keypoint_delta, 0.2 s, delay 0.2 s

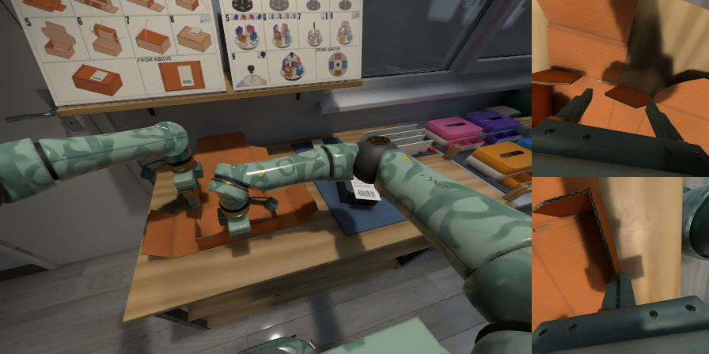R -72 471 241, -1 100 1, 25 1 -97, 3. L -227 446 360, -1 100 2, -27 -2 96, 90. Base. Head -14 46. Camera 529, 0 72 70, 100 0 0

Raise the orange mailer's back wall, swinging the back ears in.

R501511500503501495500501504 L511491461503503491500498499 B500500500
